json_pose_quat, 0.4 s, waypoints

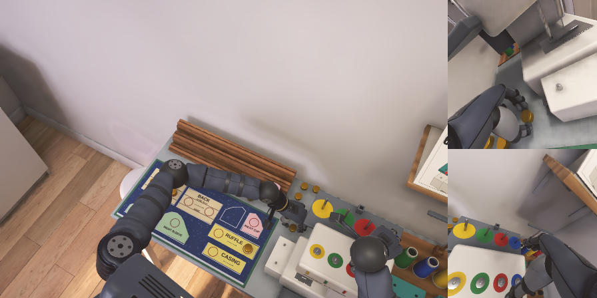R 600 -147 1108, 0 0 -100, 100 0 0, 96, tips 15 -12 123, 21 106 124, 4 106 125, -13 107 122, -28 104 102. L 610 88 785, 2 -3 -100, -62 78 -3, 31, tips 15 -24 124, 24 -69 125, 7 -70 125, -10 -40 66, -21 -39 59. Camera 115 -188 2085, 32 45 -83, 80 -60 -2
{"right": {"position": [0.600, -0.147, 1.108], "rotation": [0.000, -0.707, -0.707, 0.000], "gripper": 0.096, "thumb": [0.015, -0.012, 0.123], "index": [0.021, 0.106, 0.124], "middle": [0.004, 0.106, 0.125], "ring": [-0.013, 0.107, 0.122], "little": [-0.028, 0.104, 0.102]}, "left": {"position": [0.610, 0.088, 0.785], "rotation": [0.006, -0.329, 0.944, -0.016], "gripper": 0.031, "thumb": [0.015, -0.024, 0.124], "index": [0.024, -0.069, 0.125], "middle": [0.007, -0.070, 0.125], "ring": [-0.010, -0.040, 0.066], "little": [-0.021, -0.039, 0.059]}}

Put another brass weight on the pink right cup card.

{"right": {"position": [0.599, -0.147, 1.108]}, "left": {"position": [0.610, 0.088, 0.778], "rotation": [0.008, -0.330, 0.944, -0.017], "gripper": 0.019, "thumb": [0.015, -0.029, 0.124], "index": [0.024, -0.062, 0.125], "middle": [0.007, -0.064, 0.125]}}
